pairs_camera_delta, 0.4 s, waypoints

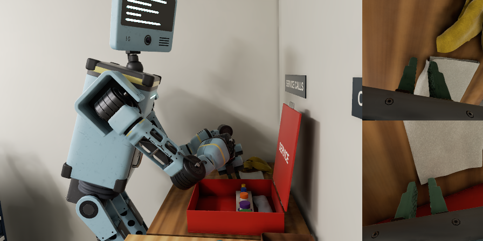R 247 288 1246, 33 94 11, 92 -30 -23, 19. L 290 252 1473, 31 94 11, 93 -28 -24, 19. Base. Camera 1285, -6 -99 -16

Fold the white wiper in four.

R: position x=-18 y=-31 z=-1 rotation rx=+0.1 ry=+0.3 rz=-1.3 | L: position x=-13 y=-25 z=-5 rotation rx=+3.6 ry=+11.8 rz=-0.3 grip=+6 | base forward=+0 left=+0 turn_left=+0.0
